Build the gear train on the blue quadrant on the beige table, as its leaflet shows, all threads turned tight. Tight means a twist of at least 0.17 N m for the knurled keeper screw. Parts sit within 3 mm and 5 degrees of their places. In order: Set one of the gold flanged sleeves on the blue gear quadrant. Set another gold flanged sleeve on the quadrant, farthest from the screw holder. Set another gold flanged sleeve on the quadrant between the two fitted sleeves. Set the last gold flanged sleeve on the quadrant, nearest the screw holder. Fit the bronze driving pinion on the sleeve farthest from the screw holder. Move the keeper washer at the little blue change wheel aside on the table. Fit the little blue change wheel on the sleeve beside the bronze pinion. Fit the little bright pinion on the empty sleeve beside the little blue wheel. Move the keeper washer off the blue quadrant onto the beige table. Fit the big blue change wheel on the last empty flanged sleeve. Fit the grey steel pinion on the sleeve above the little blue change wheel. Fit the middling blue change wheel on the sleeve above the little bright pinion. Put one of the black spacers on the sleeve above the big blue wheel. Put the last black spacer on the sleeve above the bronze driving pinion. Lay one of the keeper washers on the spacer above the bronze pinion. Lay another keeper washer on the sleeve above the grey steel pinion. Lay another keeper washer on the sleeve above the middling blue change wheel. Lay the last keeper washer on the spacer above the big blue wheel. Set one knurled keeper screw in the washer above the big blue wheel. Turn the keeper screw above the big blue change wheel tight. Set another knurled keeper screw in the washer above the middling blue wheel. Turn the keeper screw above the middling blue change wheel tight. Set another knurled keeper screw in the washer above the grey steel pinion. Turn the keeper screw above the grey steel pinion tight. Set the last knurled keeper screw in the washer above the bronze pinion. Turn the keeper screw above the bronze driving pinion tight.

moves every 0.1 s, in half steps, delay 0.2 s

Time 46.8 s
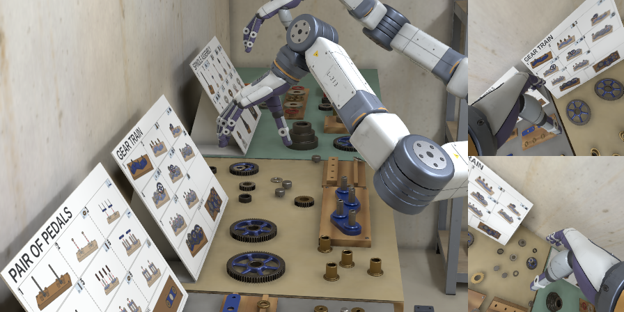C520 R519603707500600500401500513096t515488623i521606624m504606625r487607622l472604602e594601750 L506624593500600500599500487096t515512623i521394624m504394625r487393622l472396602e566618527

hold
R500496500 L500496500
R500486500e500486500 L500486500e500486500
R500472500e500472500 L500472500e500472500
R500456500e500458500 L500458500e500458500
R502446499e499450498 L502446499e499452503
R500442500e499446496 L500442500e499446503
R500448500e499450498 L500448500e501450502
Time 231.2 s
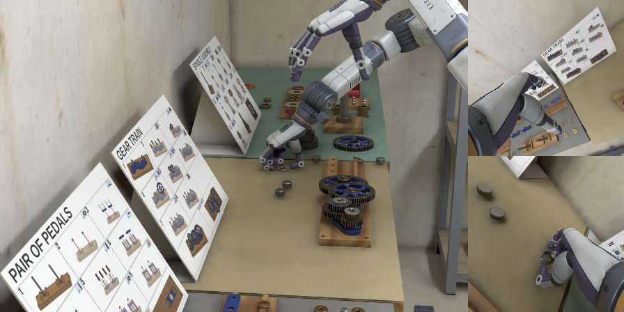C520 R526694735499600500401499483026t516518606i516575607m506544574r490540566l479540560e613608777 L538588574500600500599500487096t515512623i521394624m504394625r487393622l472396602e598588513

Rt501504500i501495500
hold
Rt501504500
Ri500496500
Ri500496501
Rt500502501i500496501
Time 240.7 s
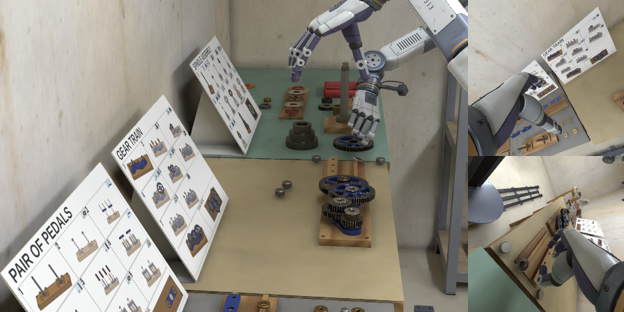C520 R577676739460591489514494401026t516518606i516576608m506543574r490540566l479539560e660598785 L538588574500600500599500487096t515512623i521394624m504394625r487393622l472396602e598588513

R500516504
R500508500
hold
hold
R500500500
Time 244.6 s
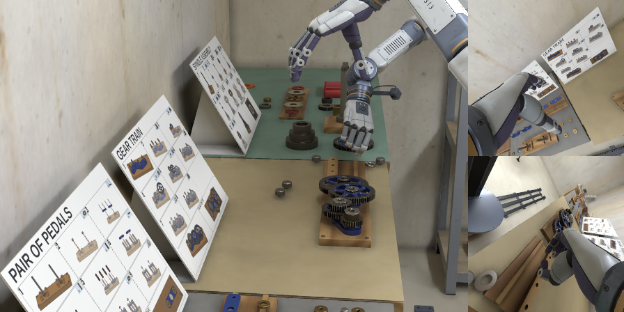C520 R570676716474596494509497400006t518530607i518559608m506543574r490540565l478539559e640596786 L538588574500600500599500487096t515512623i521394624m504394625r487393622l472396602e598588513

R500498496t500504500i500495500
R503500503t500503500i500495500
Rt500503500
Rt500503499
Rt500504499
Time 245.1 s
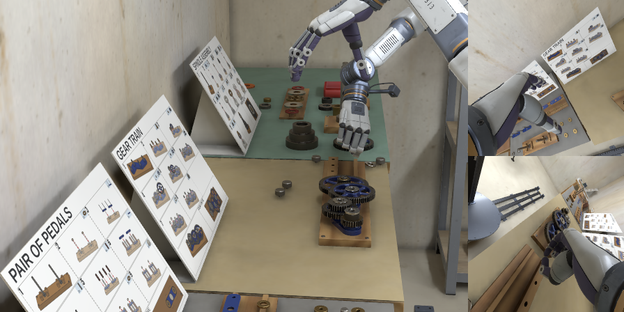C520 R569674708478598496505497400000t517536607i519552608m506543574r490540566l478539559e629594784 L539588574500600500599500487096t515512623i521394624m504394625r487393622l472396602e598588512

R502500506t500490500i498515500
R508500516500502500500t499482501i498521499
R519502533502506499500t499483501i498521499
R531506555502508499500t499489501
R539508575502510499500t499496499
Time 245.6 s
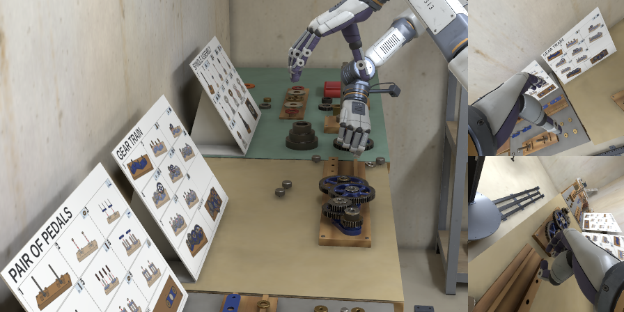C520 R569674710478598496504497400015t517525607i517568608m506543575r490540566l478539559e631594784 L538588574500600500599500487096t515512623i521394624m504394625r487393622l472396602e598588512

R546510588503512501500
R546512588504512500500t500500499
R544516584504512499500
R536522572504510499500
R527528556502508499500
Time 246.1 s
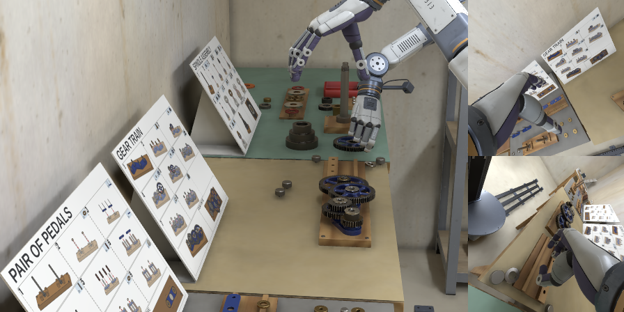C520 R580677728478598500495499400026t516519606i517576607m506543575r490540566l478539559e653597786 L539588574500600500599500487096t515512623i521394624m504394625r487393622l472396602e598588512

R518528536502506499500
R509522518
R503514507
R501508502
R500504500
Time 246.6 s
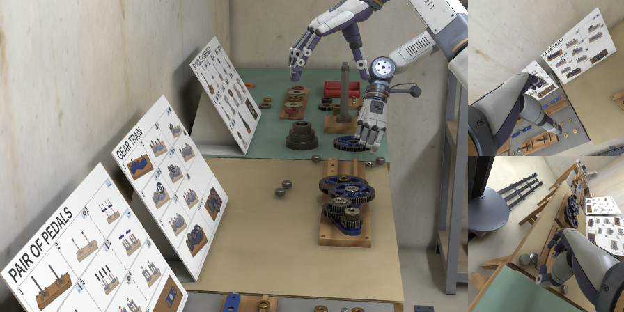C520 R585682739479598503490500401026t516519606i517576607m506543575r490540566l478539559e663598785 L538588574500600500599500487096t515512623i521394624m504394625r487393622l472396602e598588512

hold
hold
R499514498503500501500
R501526497
R501536497504500500500
R499538498
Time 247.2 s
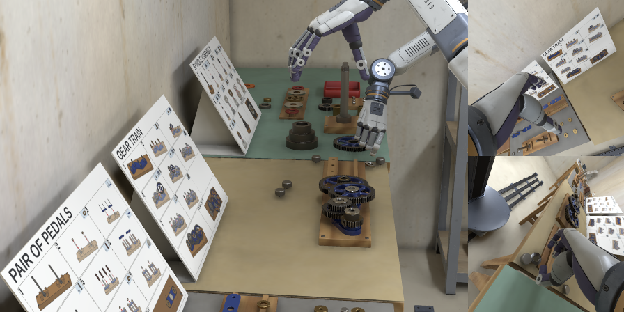C520 R585684739478598503490501401026t516519606i517576607m506543575r490540566l478539559e662598785 L538588574500600500599500487096t515512623i521394624m504394625r487393622l472396602e598588512

R499532498
R500522500
R500512500
R500510500
R500506500
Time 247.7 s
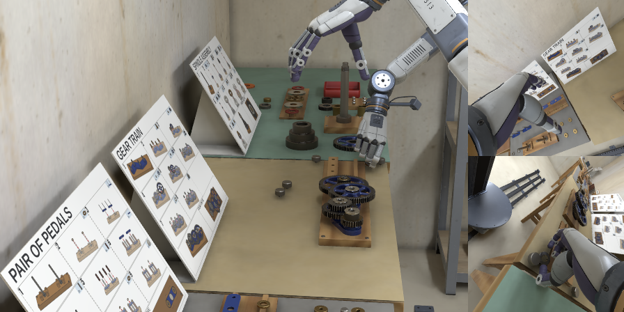C520 R585692739478597505490503401026t516519606i517576607m506543575r490540566l478539559e657598786 L538588574500600500599500487096t515512623i521394624m504394625r487393622l472396602e598588512

R500504500
hold
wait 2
Rt501505500i500495500
hold
Ri500495500
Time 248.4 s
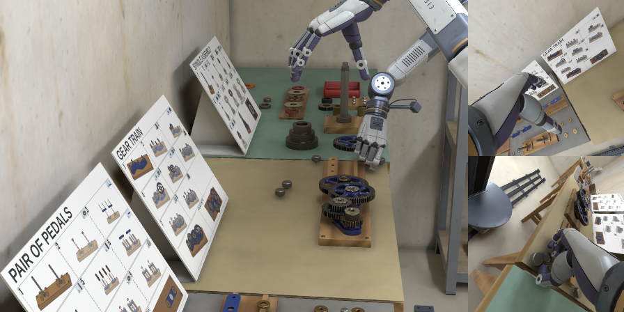C520 R585693739478597505490503401026t516519606i517576607m506543575r490540566l478539559e656598786 L538588574500600500599500487096t515512623i521394624m504394625r487393622l472396602e598588512

Ri500495500
Ri501495500
Rt500502500i501495500
Rt500499500i500499500
Rt500502499i500498499m500500498r500500499l501500499
